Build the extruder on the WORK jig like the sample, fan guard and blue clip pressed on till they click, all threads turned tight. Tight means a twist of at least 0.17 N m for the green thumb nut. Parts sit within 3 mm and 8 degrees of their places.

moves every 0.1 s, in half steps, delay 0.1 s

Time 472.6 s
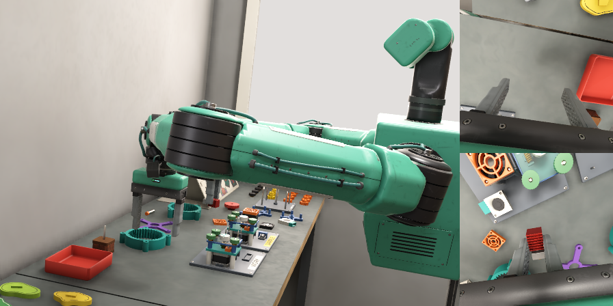C509 R500601659500600500447500415021e577553710 L471594552500600500403500525080e496530462

R532452399500568498500
R536470389500576500500
R537482383500582500500
R538492380498584500500e438496459
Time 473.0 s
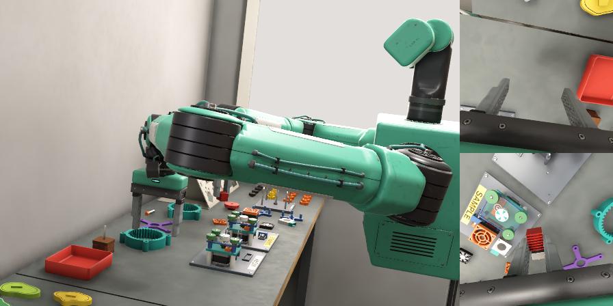C509 R506592637500600501412501452021e568550705 L471594551500600500403500525080e496530462

R538498380498582500500
R536510389500578500500
R533524403500570500500
R521542435498546501500
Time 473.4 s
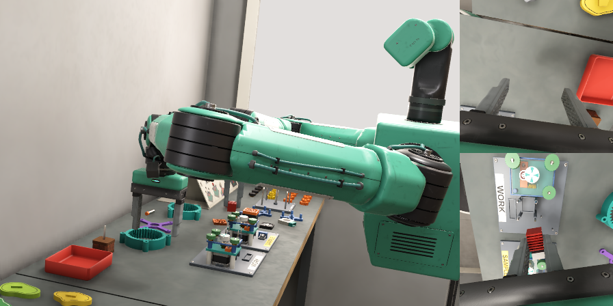C509 R513594612501600501400501509021e554550695 L471594551500600500403500525080e496530462

R512554466498524501500
R505550489
R502538499500502500500
R502524500
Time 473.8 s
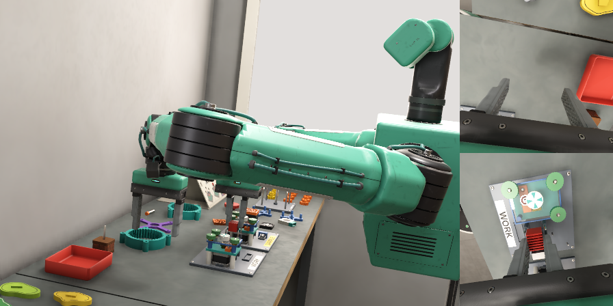C509 R515604605500600500403500525021e549556690 L471594551500600500403500525080e496530462

R502514500
R502508500
R501506502
hold
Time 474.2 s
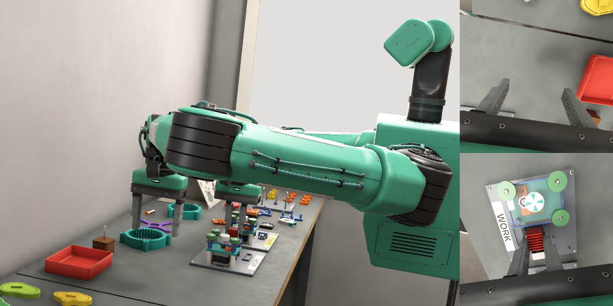C509 R515607605500600500403500525021e550558690 L471594551500600500403500525080e496530462

hold
hold
R500498498
R500502498
R502506500
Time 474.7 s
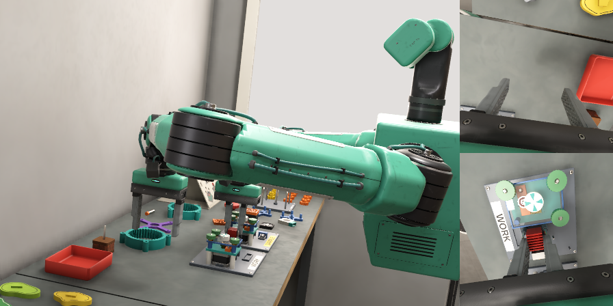C509 R515608606500600500403500525021e550558690 L471594551500600500403500525080e496530462

R502508500
R502508500
R502510499
R502510499
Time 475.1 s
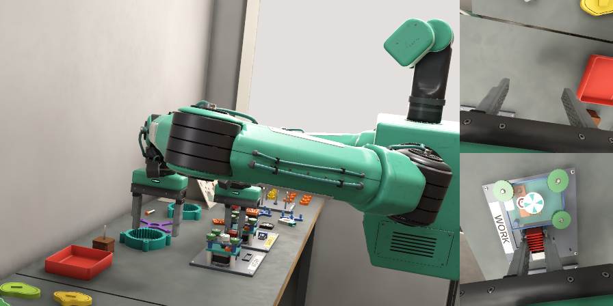C509 R515610606500600500403500525021e550560690 L471594551500600500403500525080e496530462

R502510500
R502498500
hold
hold
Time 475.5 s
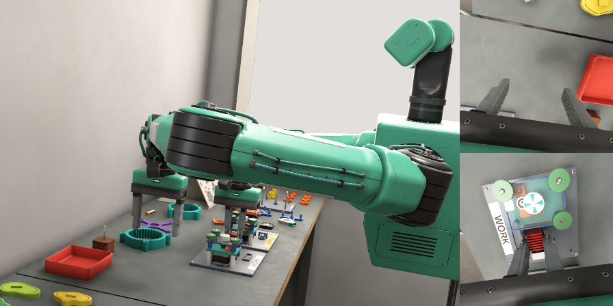C509 R515610606500600500403500525021e550560690 L471594551500600500403500525080e496530462

hold
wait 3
R500500498
hold
R502500499
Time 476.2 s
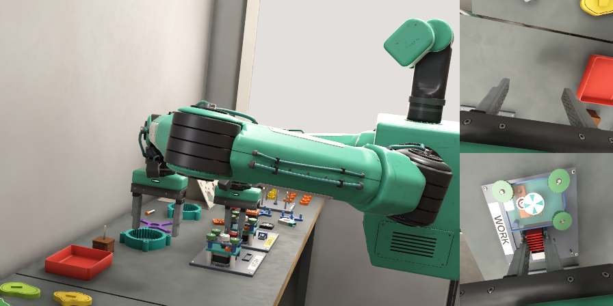C509 R515611606500600500403500525021e550560690 L471594551500600500403500525080e496530462

R504500499
R504500501
R503500503
hold
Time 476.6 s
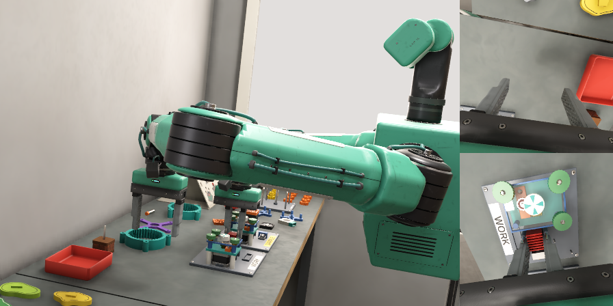C509 R515611605500600500403500525021e550560690 L471594551500600500403500525080e496530462

R501500502
hold
R500500500
hold
R500498498
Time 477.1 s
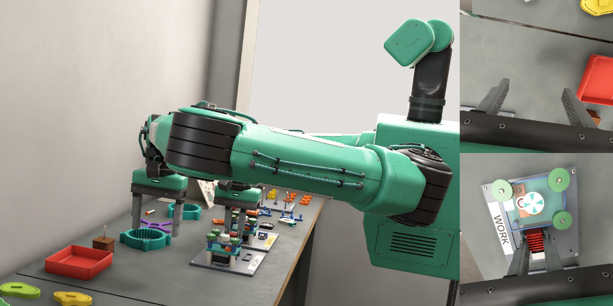C509 R515611606500600500403500525021e550560690 L471594551500600500403500525080e496530462

R500498498
hold
R502500499
hold
R502504499
R502504499
